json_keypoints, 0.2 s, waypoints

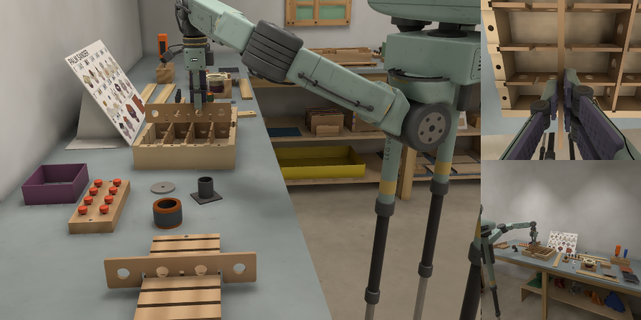R 508 -470 151, 0 0 -100, -55 -83 0, 5. Base. Camera 1038 568 455, -50 -78 -38, -84 54 -1
{"arm": {"points": [507.8, -469.9, 271.4, 514.5, -459.2, 151.4, 500.6, -480.1, 151.4]}, "base": [0.0, 0.0, 0.000]}

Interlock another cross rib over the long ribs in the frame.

{"arm": {"points": [502.1, -480.0, 261.4, 507.9, -471.7, 141.4, 496.8, -488.4, 141.4]}, "base": [-0.2, 0.0, 0.000]}
